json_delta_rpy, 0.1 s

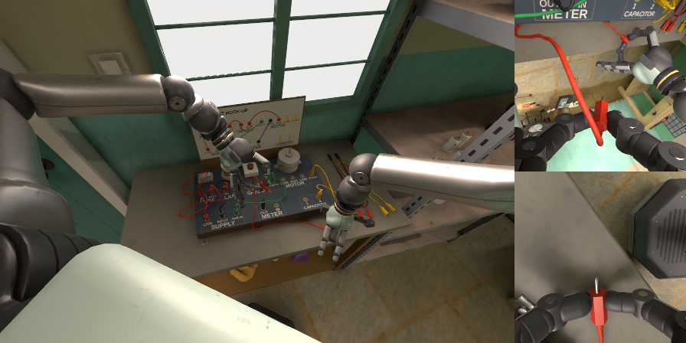R 491 -94 9, -7 -1 -100, -100 -5 7, 9, tips 0 -16 129, 23 95 136, 0 10 130, -23 95 136. L 442 144 226, -11 -71 -70, 63 -59 50, 5, tips 0 12 144, 23 -78 145, 0 -11 146, -23 -77 145. Base. Head 22 50. Camera 127 30 682, 59 24 -77, 38 -93 0

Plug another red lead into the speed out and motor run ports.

{"right": {"position": {"x": -0.1, "y": -0.2, "z": 4.6}, "grip": 0.00, "index": {"index_x": 0.0, "index_y": -1.3, "index_z": 1.0}}, "left": {"grip": 0.00}}
